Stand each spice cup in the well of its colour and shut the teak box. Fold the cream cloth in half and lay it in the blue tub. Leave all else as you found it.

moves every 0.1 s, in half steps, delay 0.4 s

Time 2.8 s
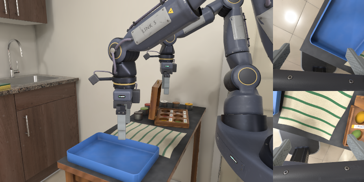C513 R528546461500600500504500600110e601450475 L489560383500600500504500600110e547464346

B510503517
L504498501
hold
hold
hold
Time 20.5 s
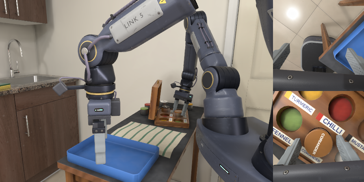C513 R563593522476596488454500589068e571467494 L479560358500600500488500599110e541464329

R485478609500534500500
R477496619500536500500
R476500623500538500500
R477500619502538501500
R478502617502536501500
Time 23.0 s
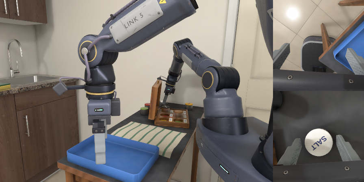C513 R550595585473596506522500598068e563498514 L479560358500600500488500599110e541464329

hold
hold
hold
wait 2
R505494493
R516474474500490500500e500470487
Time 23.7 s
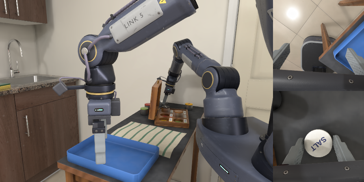C513 R550595585473596506522500598052e563499514 L479560358500600500488500599110e541464329

R530452451500478500500e507442475
R543446420500464500500e517422464
R548456392499452502500e523418457
R549470379499444502500e527424454
R549480379498444499500
R543490390498448499500
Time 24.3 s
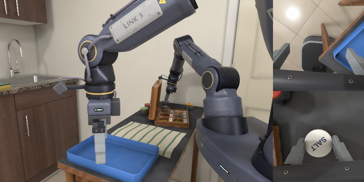C513 R553590580473596504514500599051e563492511 L479560358500600500488500599110e541464329

R532500407498458499500
R519514434498472499500
R508520458498482499500
R503514480
R503504492500498500500
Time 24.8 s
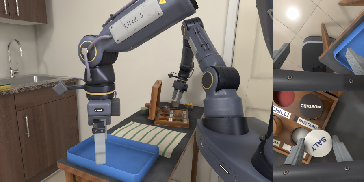C513 R564583553473596493472499596051e570473499 L479560358500600500488500599110e541464329

hold
hold
R502504501
R500510500
R500518500
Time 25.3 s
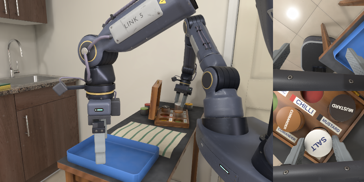C513 R567587541476596487454500589051e571471498 L479560358500600500488500599110e541464329

R501522498
R503522499
R503514499
R503506499
hold
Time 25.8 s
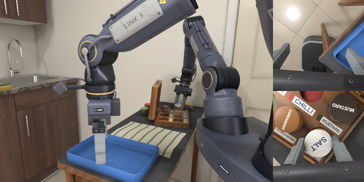C513 R567589541476596487454500589051e571472499 L479560358500600500488500599110e541464329

hold
hold
R501498498500500500517
hold
hold
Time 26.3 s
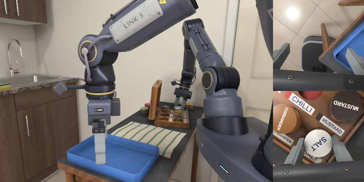C513 R567593541476596487454500589051e571475501 L479560358500600500488500599110e541464329

R503498499
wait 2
R511484504499504502500
R524456515499512502500
R546442533499528504500
R564446554498548506500
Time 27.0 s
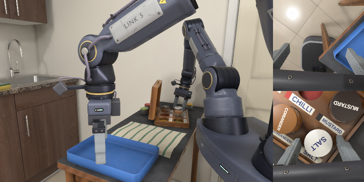C513 R567593541476596487454500589068e571475501 L479560358500600500488500599110e541464329

R579462570499564508500
R582478575499572508500
R576490569499570508500
R567496564502562507500
R551504549502546505500
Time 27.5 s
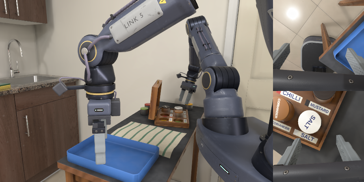C513 R575583548471595492473500596068e574472499 L479560358500600500488500599110e541464329

R532512535502532505500
R516512520501520503500
R507504509
R502500501
R501500498502500501500
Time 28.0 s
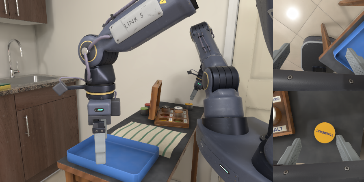C513 R594581566465593512533500594068e581479505 L479560358500600500488500599110e541464329

hold
R503498499
R498508499
R490526503
R485540505
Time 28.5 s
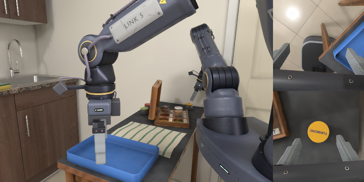C513 R596583568465593515539500592068e582481507 L479560358500600500488500599110e541464329

R485542505
R486538504
R488530504
R493518502
hold
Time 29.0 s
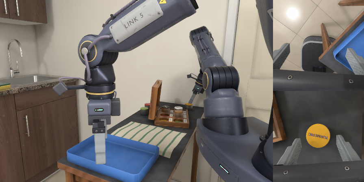C513 R593589569465593514539500592068e582484509 L479560358500600500488500599110e541464329

hold
hold
R503498499500500500472
hold
hold
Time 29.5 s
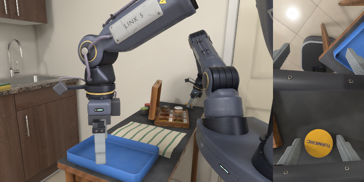C513 R591595570465593515539500592068e582488511 L479560358500600500488500599110e541464329

hold
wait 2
R498480495500498500500
R492446487500496500500
R476424466500490500500
R455424435500480500500
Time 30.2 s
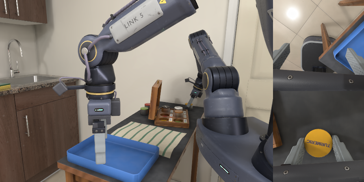C513 R591595570465593514539500592051e582488511 L479560358500600500488500599110e541464329

R435442414500472500500
R424464402499468502500
R421480394497466501500
R421490392498464499500
R421496394500464500500
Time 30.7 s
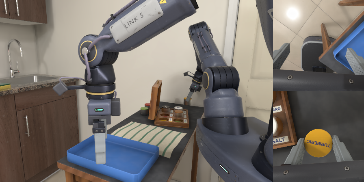C513 R585582563465593512531499595051e579476503 L479560358500600500488500599110e541464329

R419498393499466502500
R422502396499468502500
R421510398500468500500
R429520412498472499500
R442528429498478499500
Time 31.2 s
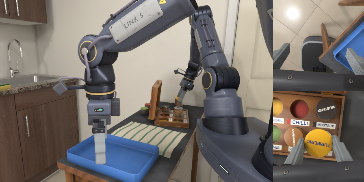C513 R564577536463593501500499600051e574461487 L479560358500600500488500599110e541464329

R456534451499486502500
R468532470499492502500
R484524486
R496510494
hold
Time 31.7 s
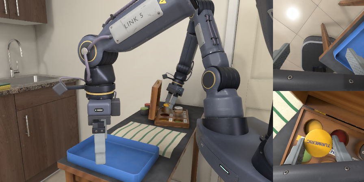C513 R544581512464593490474500597051e572458481 L479560358500600500488500599110e541464329

hold
R503504499
R500510500
R500518500
R503522499
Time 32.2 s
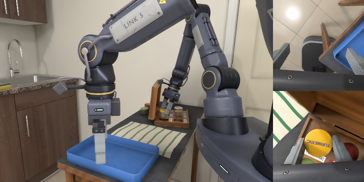C513 R539587508464593489470500596051e570460485 L479560358500600500488500599110e541464329

R503522499
R501514498
R503506499
hold
hold
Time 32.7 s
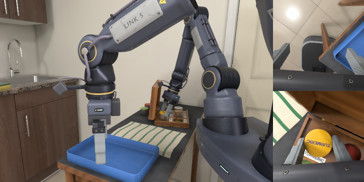C513 R538590508464593489471500596051e569463488 L479560358500600500488500599110e541464329

hold
R501498498500500500517
hold
hold
hold
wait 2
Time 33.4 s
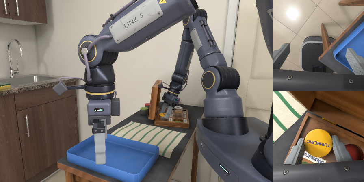C513 R539593508464593489470500596051e569464490 L479560358500600500488500599110e541464329

R506480500500510500500
R511446504500526500500
R516412508502542501500
R522390510502554501500
R523380512500562500500
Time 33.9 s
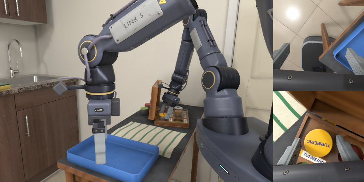C513 R539593508464593489471500596068e569464490 L479560358500600500488500599110e541464329

R520380515498564499500
R512388521498566499500
R499400527499570497500
R489412532499572497500e505490436
R475428540498572499500e483494464
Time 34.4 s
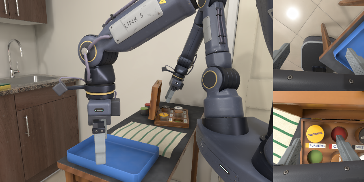C513 R543567511463593506516500599068e579450467 L479560358500600500488500599110e541464329

R463442544496572499500
R452454547496572499500
R445468549496570499500
R438480550494570498500
R436494550496570501500
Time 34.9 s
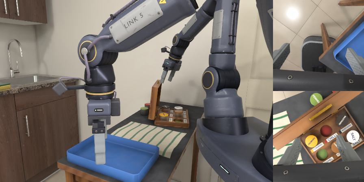C513 R540543520476593526572500569068e585445446 L479560358500600500488500599110e541464329

R439504548497570501500
R440518545497574501500
R446538540497582501500
R453562532497588503500
R465586522499588502500
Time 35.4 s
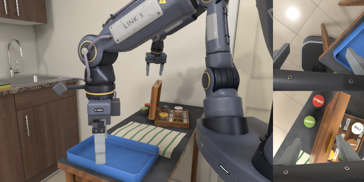C513 R526537532495595531598499518068e579449463 L479560358500600500488500599110e541464329

R478604514499586502500e438578569
R492612504499578502500e449574556
R501608498502568501500e458564542
R504596495502558501500
R504574495501544503500
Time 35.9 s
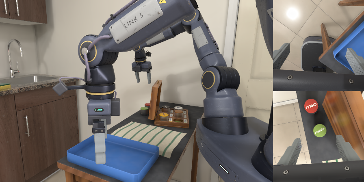C513 R511553542518596522579499439068e568467493 L479560358500600500488500599110e541464329

R503556497501534503500
R501532498502520501500
R503514497500510500500
hold
hold
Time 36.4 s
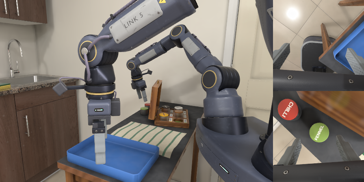C513 R511579542526596510536500407068e557483504 L479560358500600500488500599110e541463329

hold
R506518500
R510536501
R514546503
R514542503e500524513
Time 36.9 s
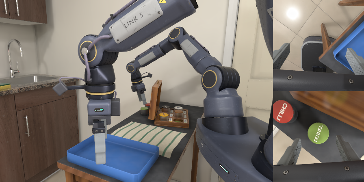C513 R511582542526596508529500404068e555486505 L479560358500600500488500599110e541463329

R510536501e502524513
R506526500
R504514499
hold
hold
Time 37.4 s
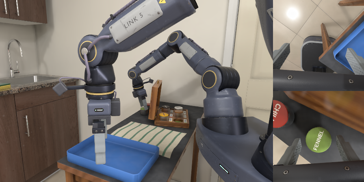C513 R513592543527596508529500404068e555490507 L479560358500600500488500599110e541464329

hold
R503498499500500500472
hold
hold
hold
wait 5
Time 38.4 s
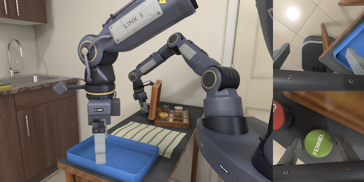C513 R514595543527596508529500404068e555492508 L479560358500600500488500599110e541464329

hold
R501478498500490500500
R500442500500476500500
R501406503500462500500
R501384503500452500500e537434468
R499374502500448500500e542434466
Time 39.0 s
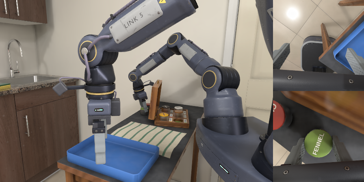C513 R514595543527596508529500404051e555492508 L479560358500600500488500599110e541464329

R500370500500446500500e541436461
R503368499500440500500
R511374493500436500500
R524380481500428500500
R542394466500418500500
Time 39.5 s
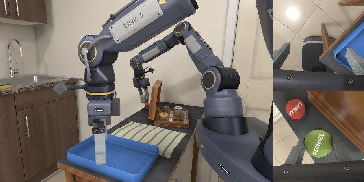C513 R514571544522596517561500421051e562478501 L479560358500600500488500599110e541464329

R554424453498420499500
R561452447499424497500
R566474445501428498500
R574490439500430500500
R580500435500430500500
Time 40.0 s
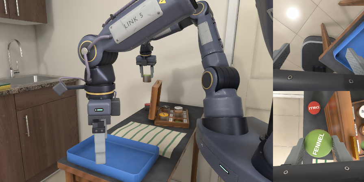C513 R518539540507596527596501474051e576458482 L479560358500600500488500599110e541464329

R581512433498428499500
R581528431498422499500
R578544434498418499500
R568562439500414500500
R556580448501412498500
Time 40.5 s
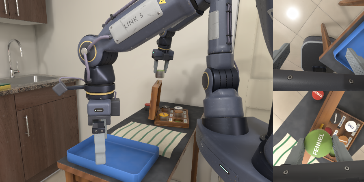C513 R536533525489596526592500539051e580445448 L479560358500600500488500599110e541464329

R544598460501414498500
R531610473501416498500
R519616483501420498500
R510612491501428498500
R506602494500438500500
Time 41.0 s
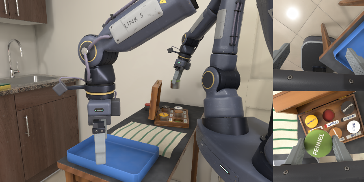C513 R554547508474596511540500592051e588445441 L479560358500600500488500599110e541464329

R504584495502450501500e451544593
R504562495502462501500
R505538498502476501500
R503518499502488501500
R503504499500496500500
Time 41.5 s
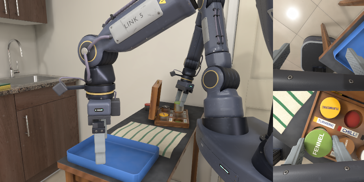C513 R558577504474596492473501596051e576452471 L478560358500600500488500599110e541464329

hold
hold
R501502498
R500510500
R500518500
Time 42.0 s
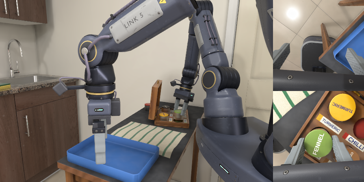C513 R559587503476596488454500589051e572458482 L479560358500600500488500599110e541464329

R501524498
R501522498
R503516499
hold
hold
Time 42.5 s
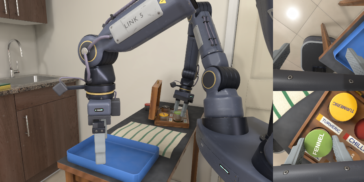C513 R558588504476596487454500589051e571459484 L479560358500600500488500599110e541464329

hold
R501498498502500501517
hold
R503498499500500500500
hold
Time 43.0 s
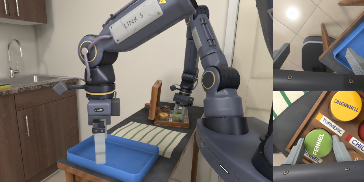C513 R558593503476596487454500589051e570462487 L479560358500600500488500599110e541464329

hold
hold
R501478498500512500500
R500442500500532500500
R501408503500550500500
